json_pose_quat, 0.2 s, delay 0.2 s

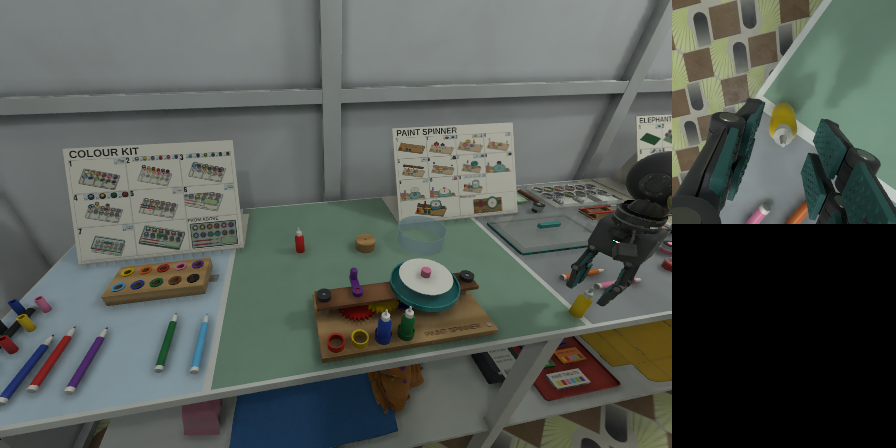R 442 -618 885, 0 0 -100, 95 30 0, 43. Base. Camera 137 -21 1305, 82 -18 -54, -21 -98 0
{"arm": {"position": [0.442, -0.618, 0.885], "rotation": [0.001, -0.590, -0.807, -0.002], "gripper": 0.043}, "base": [0.000, 0.000, 0.000]}

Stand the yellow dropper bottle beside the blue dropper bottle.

{"arm": {"position": [0.442, -0.617, 0.849], "rotation": [0.000, -0.590, -0.808, -0.002]}, "base": [0.000, 0.000, 0.001]}
